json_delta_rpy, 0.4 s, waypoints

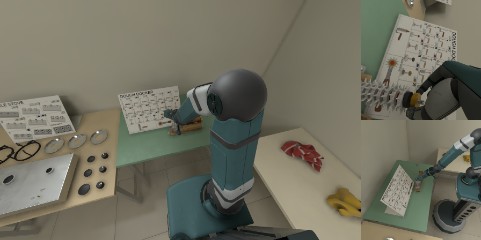R 547 111 186, 55 -36 -75, 56 83 1, 17, tips 15 22 125, 15 64 126, 6 43 74. Base. Head -10 50. Camera 15 160 778, 63 -11 -77, -17 -98 0

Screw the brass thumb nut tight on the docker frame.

{"arm": {"position": {"x": 2.7, "y": -2.5, "z": 1.9}, "rotation": {"roll": 21.1, "pitch": 27.4, "yaw": -29.5}, "grip": 0.00, "thumb": {"thumb_x": 1.8, "thumb_y": 19.5, "thumb_z": -4.1}, "index": {"index_x": 2.0, "index_y": -14.4, "index_z": -5.4}, "middle": {"middle_x": 0.0, "middle_y": 0.0, "middle_z": -3.0}}}
